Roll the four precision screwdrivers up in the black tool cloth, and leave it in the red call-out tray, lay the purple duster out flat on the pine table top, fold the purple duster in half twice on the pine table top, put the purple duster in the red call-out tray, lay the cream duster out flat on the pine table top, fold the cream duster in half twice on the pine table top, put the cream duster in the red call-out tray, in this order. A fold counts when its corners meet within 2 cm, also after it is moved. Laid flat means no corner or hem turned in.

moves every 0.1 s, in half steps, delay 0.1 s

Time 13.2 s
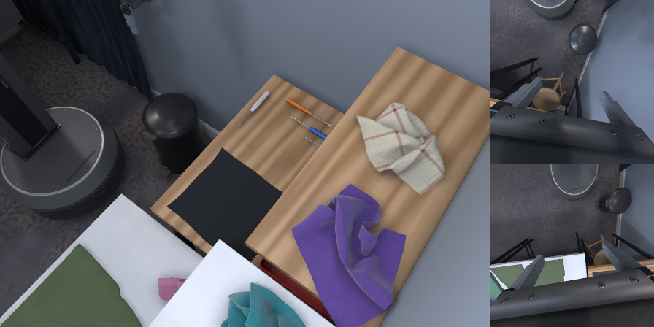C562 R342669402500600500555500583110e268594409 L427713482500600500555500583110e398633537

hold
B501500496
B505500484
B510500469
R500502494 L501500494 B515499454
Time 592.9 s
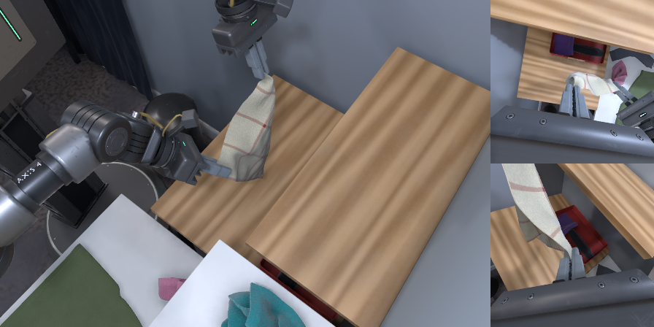C562 R488688344574568501539460417002e404632290 L506656379528594478435501424003e460582450

R500486485483494518500 L519530499499512496500
R501486486483492518500 L519530499499514496500
R501486486483492518500 L521528499499514496500
R500486485483492518500 L521528499499514496500
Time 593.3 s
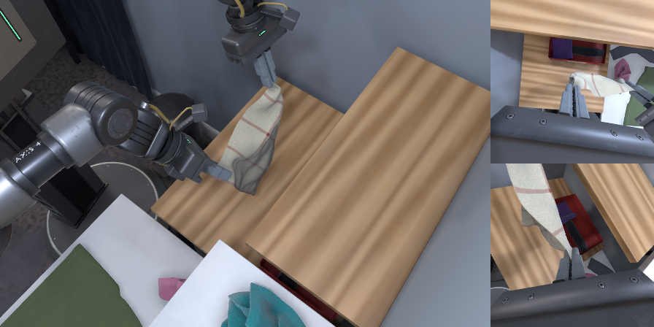C562 R488685341564577497548456424002e406624295 L511662379528593475429503430003e463586451

R500484484483492518500 L521530497499514496500e517528504
R500486484483492518500 L521528497499514496500e517530504
R500484485483492516500e509454539 L519530499499514496500e516526504
R500486485483492518500e508452543 L519528499500514494500e514524503
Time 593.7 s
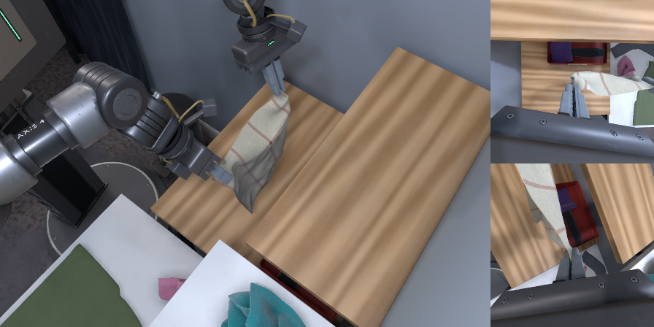C562 R488682337553584490559454434002e408616303 L515669378528592471422505438003e467593452

R500484485483494518500e507456545 L519528499500512494500
R499486487483494518500e508462550 L519528499499512496500
R499488487486494513500e504466540 L517524498499510496500
R500494492492496506500 L508512500500506498500
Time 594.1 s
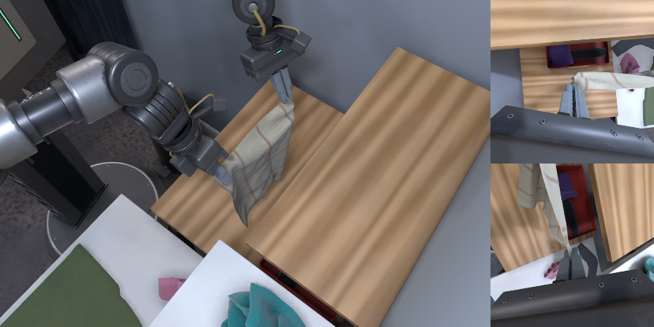C562 R488679335544588482568455442002e409607312 L519675378529591469417507445003e470597453

hold
R498498500 L499498498
hold
hold
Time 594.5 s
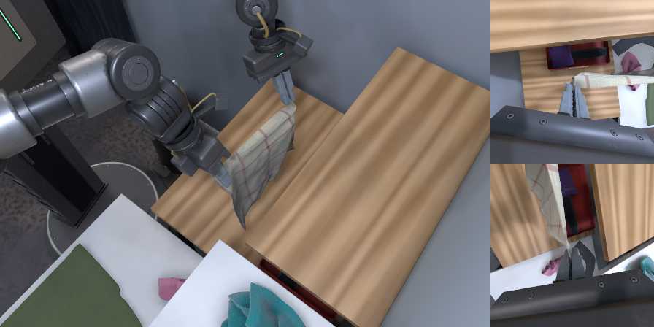C562 R488679334543588482568455443002e409607313 L520675378529591469416508446003e470597453

hold
L500500502
hold
hold
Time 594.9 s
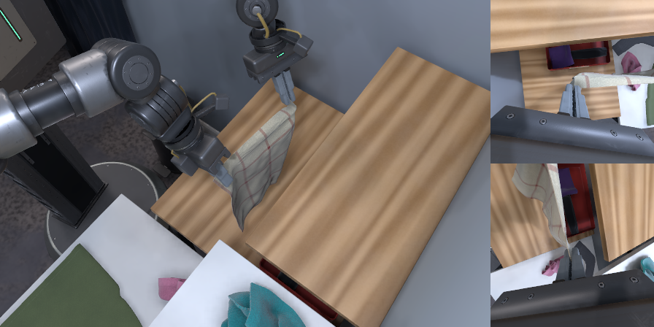C562 R488679334543588481568455443002e409607313 L520675378529591469417508445003e470597453

hold
hold
hold
hold
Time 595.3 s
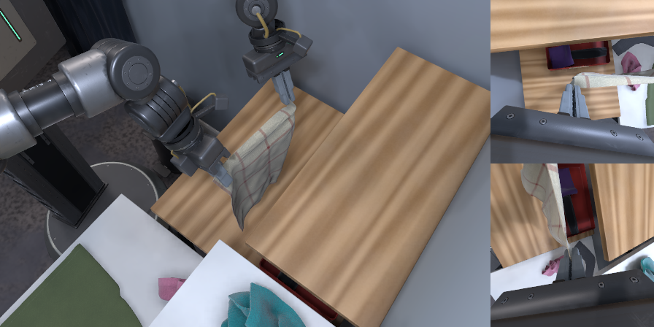C562 R488679334543588482568455443002e409607313 L520675378529591469417508445003e470597453

hold
hold
hold
hold
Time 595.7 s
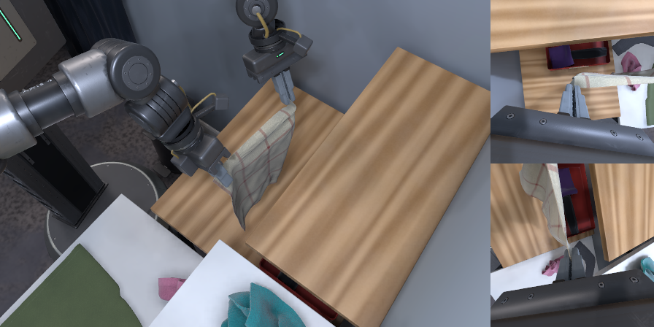C562 R488679334543588482568455443002e409607313 L520675378529591469417508445003e470597453

hold
hold
hold
hold
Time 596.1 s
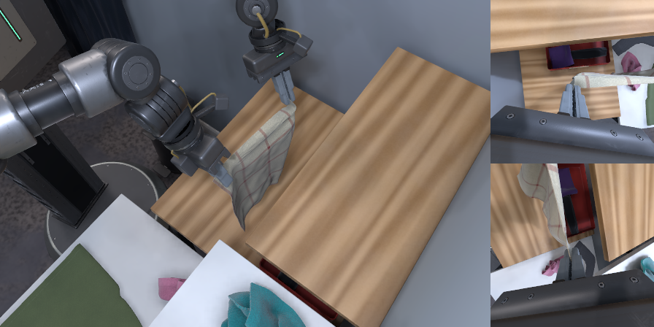C562 R488679334543588482568455443002e409607313 L520675378529591469417508445003e470597453

hold
hold
hold
hold
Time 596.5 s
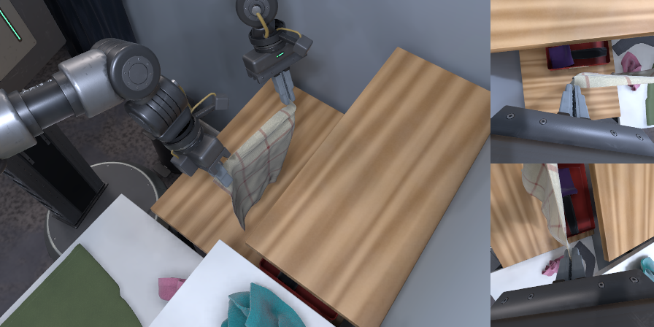C562 R488679334543588482568455443002e409607313 L520675378529591469417508445003e470597453

hold
hold
hold
hold
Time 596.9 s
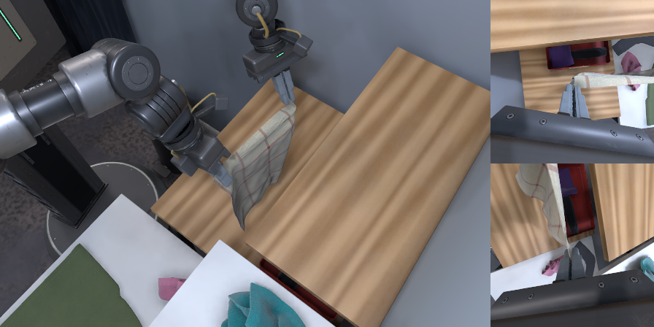C562 R488679334543588482568455443002e409607313 L520675378529591469417508445003e470597453

hold
hold
hold
hold
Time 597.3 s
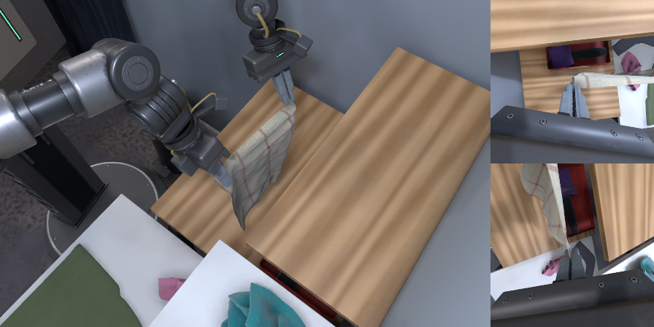C562 R488679334543588482568455443002e409607313 L520675378529591469417508445003e470597453

hold
hold
hold
hold
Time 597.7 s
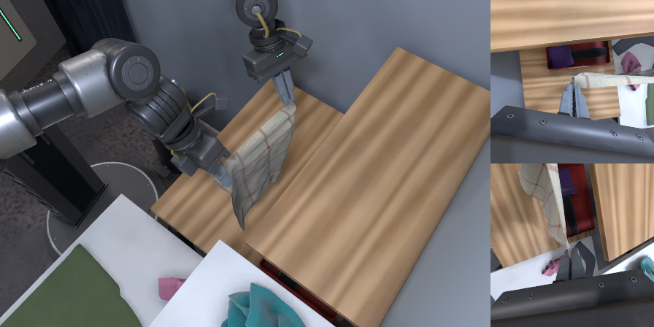C562 R488679334543588482568455443002e409607313 L520675378529591469417508445003e470597453

hold
hold
hold
hold
hold
